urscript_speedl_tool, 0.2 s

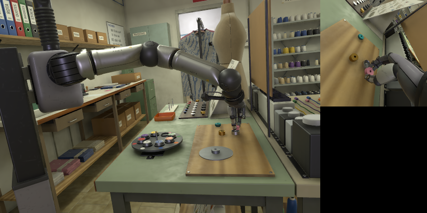R 242 260 796, 0 100 0, 52 0 85, 18, tips 13 24 104, 20 55 105, 6 55 105, -8 34 49. Base. Camera 304, -2 20 98, 99 11 0

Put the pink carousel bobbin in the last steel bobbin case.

speedl(in_tool([0.022, 0.076, 0.003, 0.00, 0.00, 0.00]), a=5)
rq_move(244)
set_thumb([0.000, 0.000, 0.000])
set_index([-0.002, -0.005, -0.002])
set_middle([0.000, 0.000, 0.000])
set_ring([0.000, 0.005, -0.007])
set_base([0.000, 0.000, 0.00])
